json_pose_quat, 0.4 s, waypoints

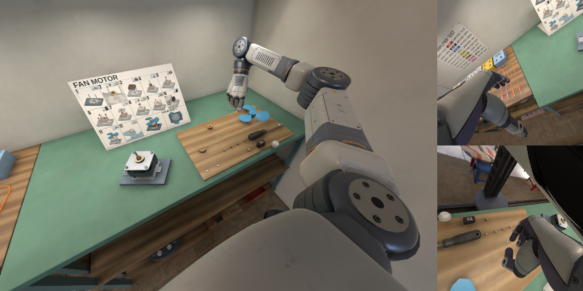R 508 -457 152, 2 -10 -99, -59 80 -9, 6, tips 17 32 106, 18 63 108, 6 43 74, -10 41 66, -22 39 59. L 379 398 287, 0 0 -100, -100 0 0, 96, tips 15 12 123, 21 -106 124, 4 -106 125, -13 -107 122, -28 -104 102. Base. Camera 114 -49 512, 55 -40 -73, -59 -81 0
{"right": {"position": [0.508, -0.457, 0.152], "rotation": [0.008, 0.313, -0.948, 0.050], "gripper": 0.006, "thumb": [0.017, 0.032, 0.106], "index": [0.018, 0.063, 0.108], "middle": [0.006, 0.043, 0.074], "ring": [-0.010, 0.041, 0.066], "little": [-0.022, 0.039, 0.059]}, "left": {"position": [0.379, 0.398, 0.287], "rotation": [0.001, -0.707, 0.707, 0.000], "gripper": 0.096, "thumb": [0.015, 0.012, 0.123], "index": [0.021, -0.106, 0.124], "middle": [0.004, -0.106, 0.125], "ring": [-0.013, -0.107, 0.122], "little": [-0.028, -0.104, 0.102]}, "base": [0.000, 0.000, 0.000]}

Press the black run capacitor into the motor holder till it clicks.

{"right": {"position": [0.509, -0.455, 0.152], "rotation": [0.009, 0.313, -0.948, 0.051], "index": [0.018, 0.063, 0.107], "middle": [0.006, 0.044, 0.074]}, "left": {"position": [0.380, 0.400, 0.286], "rotation": [0.000, -0.707, 0.707, 0.000]}, "base": [-0.004, -0.041, 0.002]}
